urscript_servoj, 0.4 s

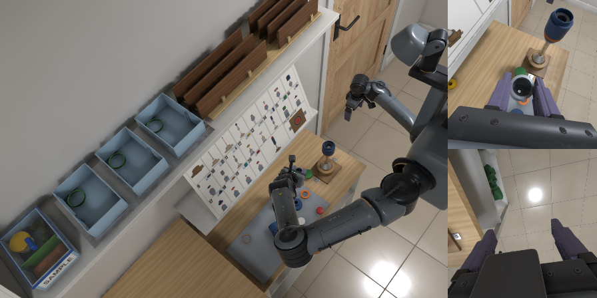R joints 6 -6 15 98 -33 -104 18, 451 -268 123, 0 0 -100, 0 -100 0, 94. L joints 84 70 -117 114 -24 12 -125, 425 203 238, 18 -68 -71, -97 -25 0, 37. Torso joints 576. Base. Camera -17 803 1694, 45 -28 -85, -72 -67 -16
servoj([0.1037, -0.1089, 0.2605, 1.7045, -0.5732, -1.8153, 0.3094]) # right
rq_move(0) # right
servoj([1.4670, 1.2176, -2.0439, 1.9959, -0.4128, 0.2030, -2.1891]) # left
rq_move(155) # left
set_torso([0.576])
set_base([0.000, 0.000, 0.0000])

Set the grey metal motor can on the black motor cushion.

servoj([1.5856, 1.0920, -2.0106, 2.0959, -0.5216, 0.2115, -2.1049]) # left
rq_move(182) # left
